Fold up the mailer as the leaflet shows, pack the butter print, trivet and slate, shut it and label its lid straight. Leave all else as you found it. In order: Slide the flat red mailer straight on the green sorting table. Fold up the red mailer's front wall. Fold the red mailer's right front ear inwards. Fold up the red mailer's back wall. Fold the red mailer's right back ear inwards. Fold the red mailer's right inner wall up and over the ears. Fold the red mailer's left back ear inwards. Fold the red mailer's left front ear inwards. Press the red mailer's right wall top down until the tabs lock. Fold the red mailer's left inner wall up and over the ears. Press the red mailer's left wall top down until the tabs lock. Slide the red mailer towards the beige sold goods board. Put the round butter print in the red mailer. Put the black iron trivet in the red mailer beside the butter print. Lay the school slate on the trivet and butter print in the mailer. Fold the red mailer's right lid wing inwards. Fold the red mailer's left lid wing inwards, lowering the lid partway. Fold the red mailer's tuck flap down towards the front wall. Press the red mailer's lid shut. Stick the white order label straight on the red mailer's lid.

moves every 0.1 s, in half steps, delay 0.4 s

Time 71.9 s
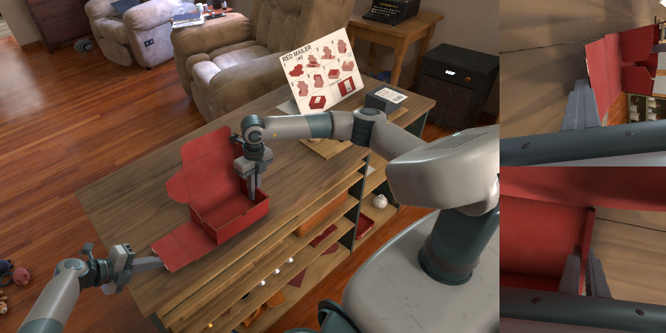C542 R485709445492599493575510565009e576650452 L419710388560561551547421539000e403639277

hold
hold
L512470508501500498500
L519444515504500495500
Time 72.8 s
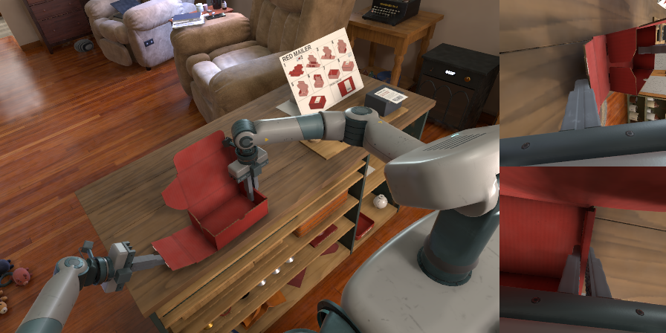C542 R484709445500600500576500565009e570647450 L420707389561560552546420539000e403638276

L569470556508500493520e499520537
L573484557505500494500
L572494559503500497510
L570500558496500505500
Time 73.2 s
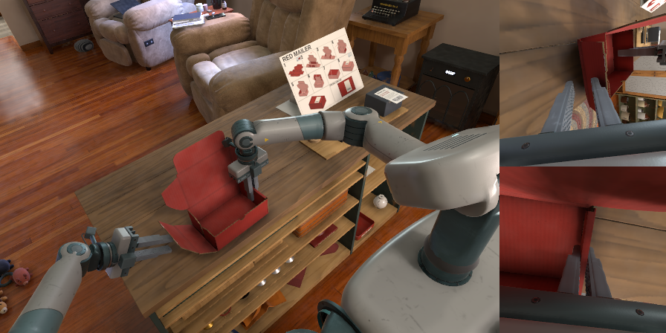C542 R485709445500600500576500565009e570647450 L427695396563556554542417536036e402636278

L567506555486500516500
L559510544478500525500e505438586
L544516533472500533500e509422587
L529520522469500539500e515414593
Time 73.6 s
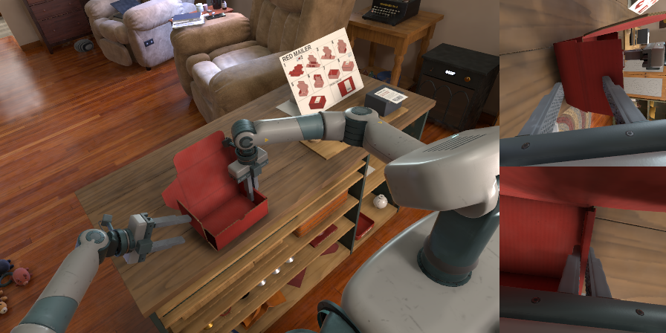C542 R484709445500600500576500565009e570647450 L437693404565552556540415534066e402638283

L518526513467500540500e520414591
R499498497500500500500 L510528507466500542500
L505530502466500542497
R501498498 L502530501466500542500
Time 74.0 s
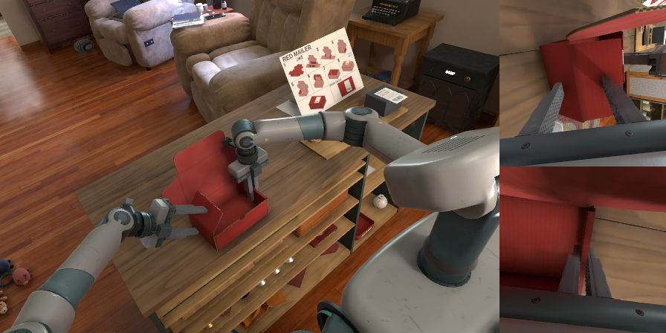C542 R485709445500600500576500565009e570647450 L447695412557566549550425543066e403628298

L499530497466500542494
L495530496466500542500e543454599
L494532495466500542492e547464600
L493536492467500540500e546480598
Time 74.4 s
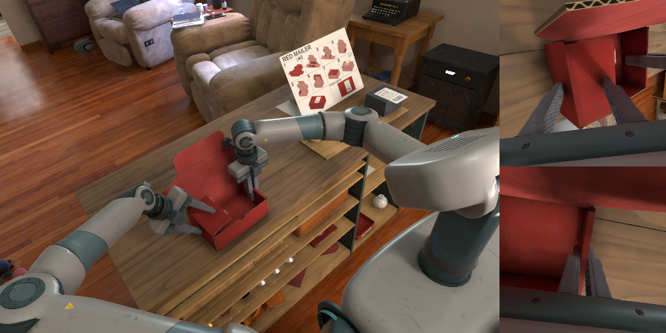C542 R484709445500600501576500565009e569647450 L449699414543583537563444554065e406617308

L490538489467500540483e542500592
L489532486472500533500e537506578
L490524489477500527495
L490514489481500522500
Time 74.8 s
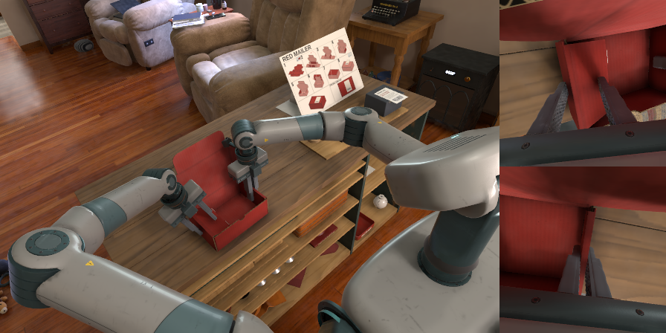C542 R484709445500600500576500565009e569647450 L448704413520596517573473563051e414607327

L493506490482500520485e527504547
L493502490482500520500
L492504490482500520490
L490506489485500519490
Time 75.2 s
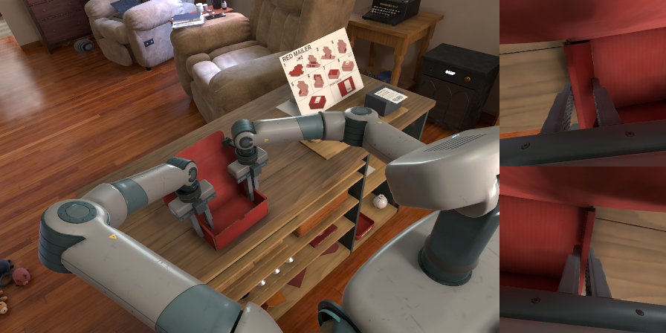C542 R484709445500600500576500565009e569647450 L447709412504600504576495565030e419607335

L490506489486500516490
L493504490491500509490
L497502492496500505492
L502500496503500499494
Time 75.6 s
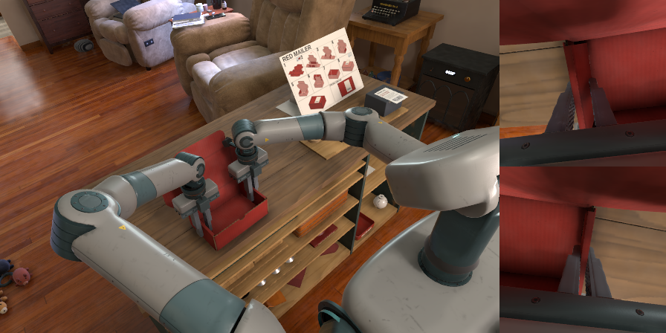C542 R484709445500600500576500565009e569647450 L446709411495600496576506565021e422606341

L502500496505500494494
L501502498508500493494
L501502498506500492495
hold
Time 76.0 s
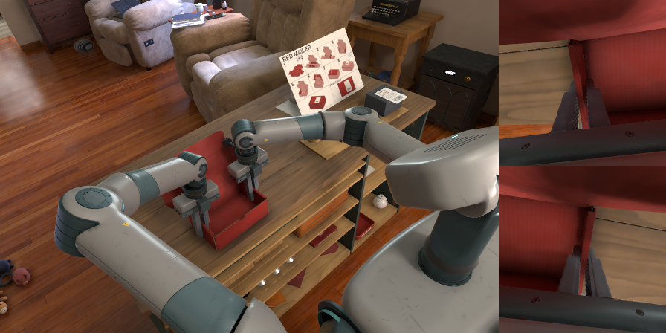C542 R485709445500600500576500565009e569647450 L444709410493600494575509565012e422606341

hold
L501500498500500500500
hold
hold
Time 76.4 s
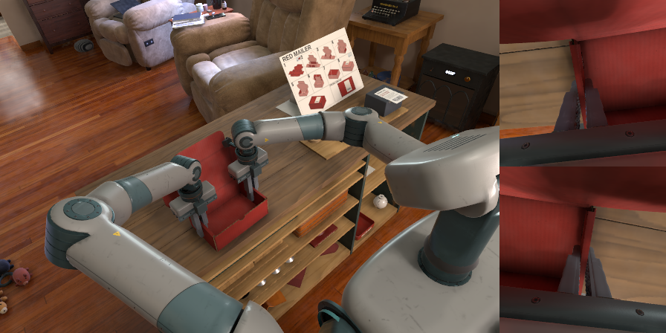C542 R484709445500600500576500565009e569647450 L445709410500600500576500565009e418608336

hold
R503498499500500500515
hold
hold
hold
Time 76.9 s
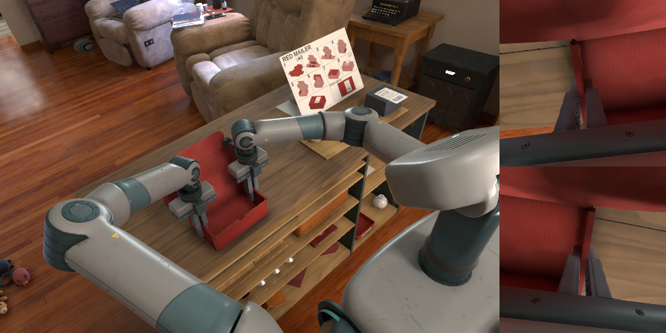C542 R484709445500600500576500565009e569647450 L445709410500600500576500565009e419608336

R501474498
R501430498
R499396493506500505497
R493390481518500515500
R488414468532500526493
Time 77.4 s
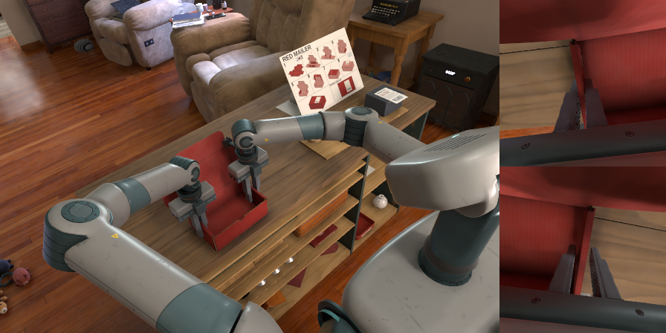C542 R485709445500600500576500565024e569647450 L445709410500600500576500565009e418608336

R482446457544500538500
R477472448554500546495
R474486442558498551500
R473488437560498551492
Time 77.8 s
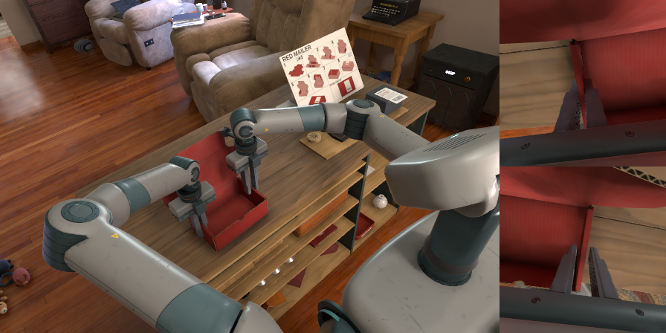C542 R484695443496600505576500565014e571638451 L444709410500600500576500565009e418608336

R474486436557498552500e469528486
R462484428553498548500e443526476
R441486416545498542500e405496457
R418490406535498534500e371454435
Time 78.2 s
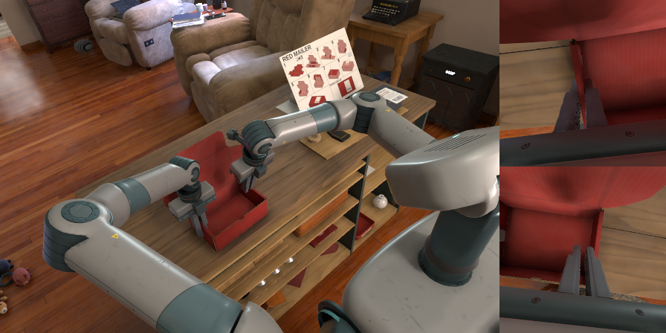C542 R480690436472590535576499565000e573637452 L444709410500600500576500565009e418608336

R402494401528500526500e351422413
R399502404522500519500e351412397
R403508410518500515500e363418390
R423520428512500512500e395452406
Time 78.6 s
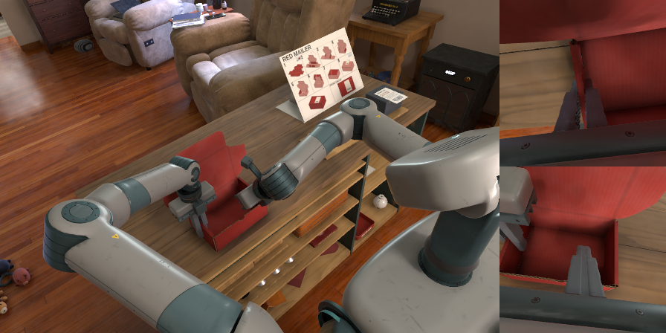C542 R473688424451566557576499565000e560637446 L445709410500600500576500565009e418608336

R453534454
R479542479503500503500
R496538494
R501526498
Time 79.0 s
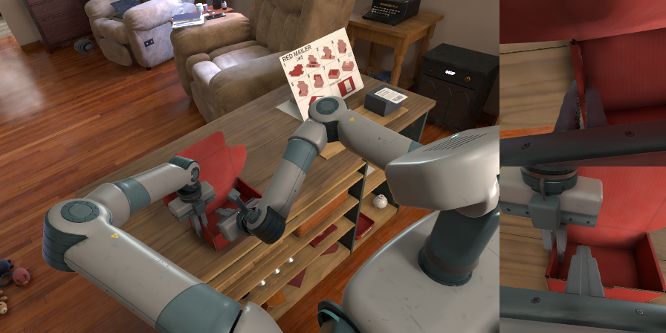C542 R458689410445554564576499565000e541627433 L444709410500600500576500565009e418608336

hold
hold
hold
R503524499497498497500 L504500500500500500509
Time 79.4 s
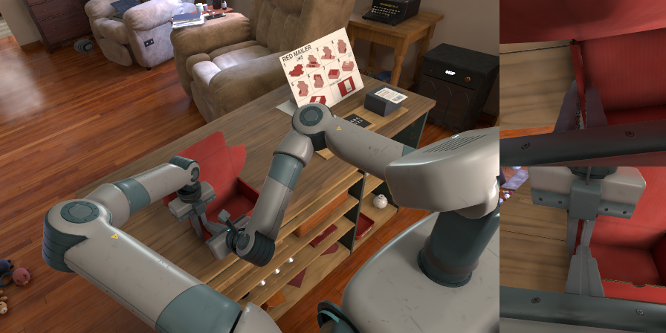C542 R452694405444549566576500565000e532626425 L444709410500600500576500565009e419608336

R503532499
R503534499
L504498500500500500509
hold
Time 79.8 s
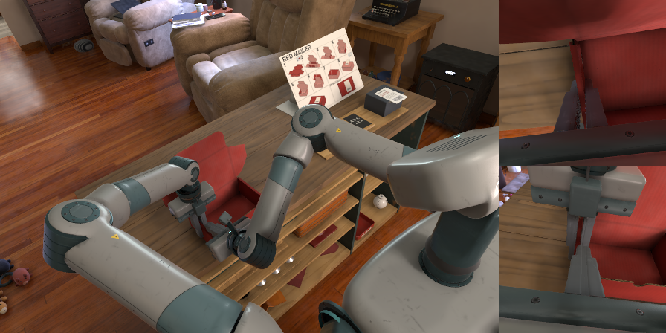C542 R452694405443548567576500565000e532627424 L444709410500600500576500565009e418608336

hold
hold
hold
R501530498
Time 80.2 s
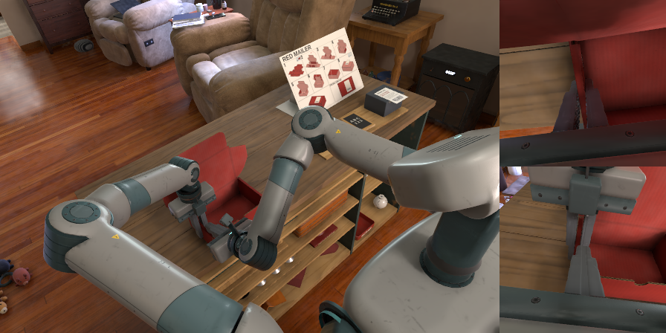C542 R452695405442546567576501565000e532628424 L444709410500600500576500565010e418608336

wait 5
R512492508493498490500 L504498502500500500490
R528460521492498490500
R556450545488498488500
R586452572488500488500
R602468584488500488500
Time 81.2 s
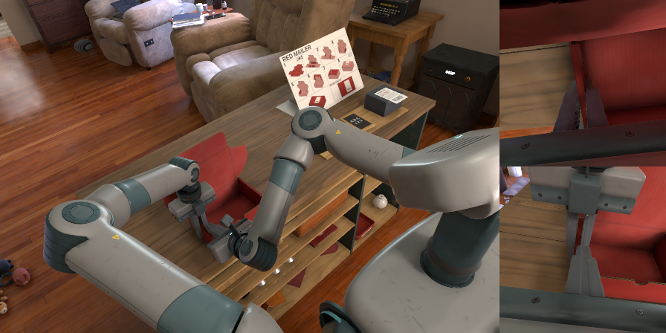C542 R452695405442546567576501565000e532628424 L444709410500600500576500565010e418609336

R608482591486502487500
R608490591484502486500
R611496590481502485500
R611498590479504484500
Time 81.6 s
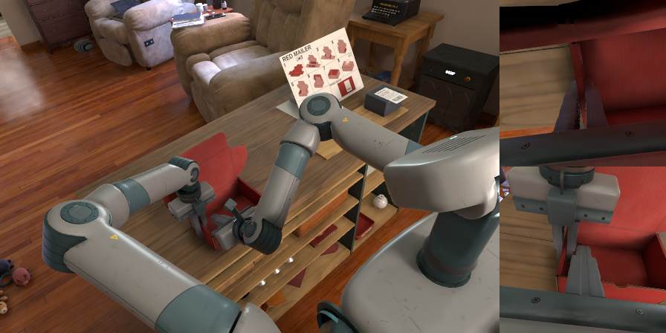C542 R460689412445553564575500566000e545619435 L444709410500600500576500565009e418608336

R613500591477504483500
R613500589477504483500
R612500588477504483500
R612500588477504483500
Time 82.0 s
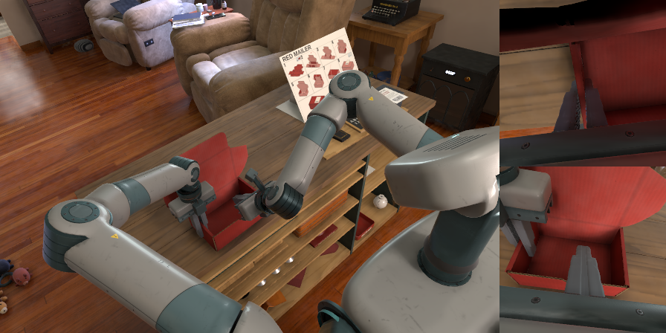C542 R476687425449562560576500565000e561615445 L445709410500600500576500565009e418608336

R612500588477504483500
R611500590477506483500
R608500591476506480520
R598504593470506475500
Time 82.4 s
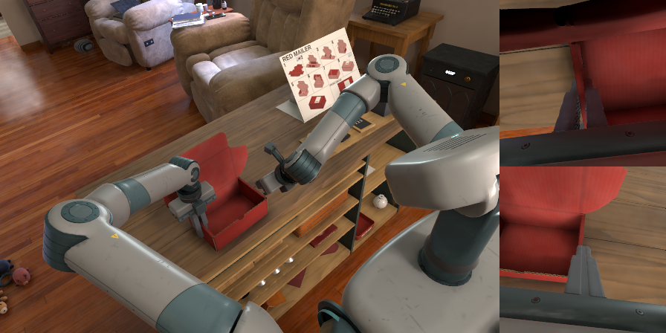C542 R493688440456573552577501564000e587611453 L445709410500600500576500565009e418608336

R583506597463508470539 L503496497500502500500
R562510596454508466500 L517488501500506500500
R539512592450508464530 L533478504500512500500
R527512587448508463500 L553478509500520500500
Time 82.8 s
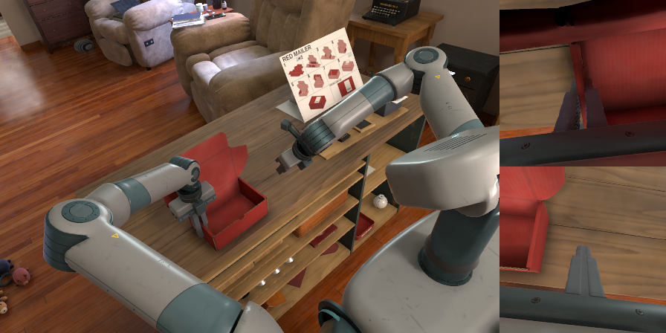C542 R513688457467585542579501561020e616610455 L445709410500600500576500565009e418608336

R519510579450508464500 L564484509500522500500e523490532
R513506554464506473500 L552494506500518500500e520494529
L533496504
hold
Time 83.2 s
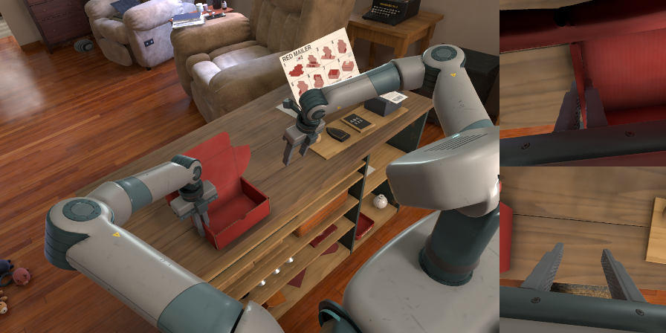C542 R523690471483596523582501558078e618610455 L447708411500600500578500563009e419607337

L506496496501502498500
L502498496
R500498500500500500500
hold
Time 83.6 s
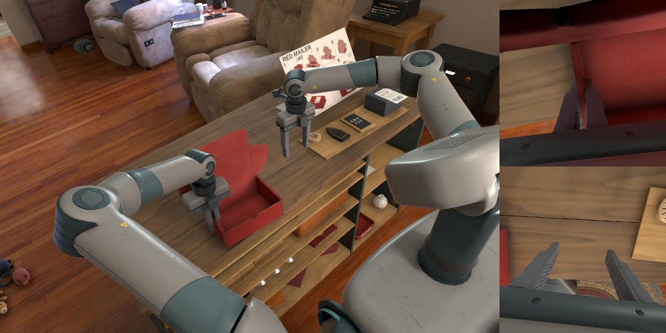C542 R525691482500600500584500555078e606613456 L455707412499600500584501555009e422605341

hold
hold
hold
hold
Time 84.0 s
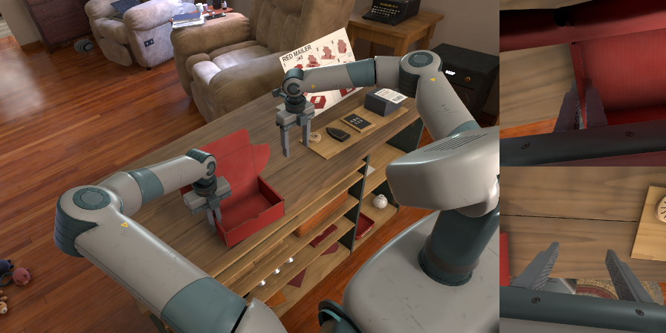C542 R525691482500600501584500555078e606612456 L456706412500600500584500554009e422606341

L499498497
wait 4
B501494501
B504483504
B507470508
B510458511
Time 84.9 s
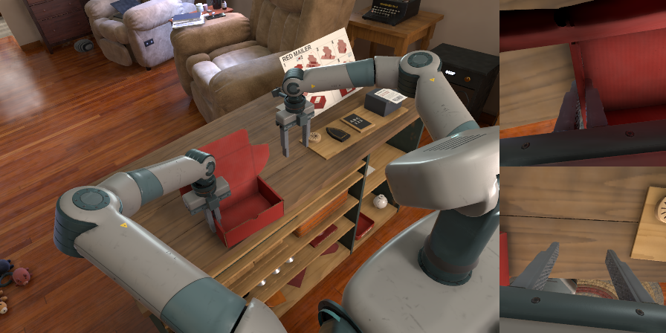C542 R525691482500600500584500555078e606613456 L455707412500600500584500554009e422606341

B513449512
B515442514
R501498498 B515438515
B515437516
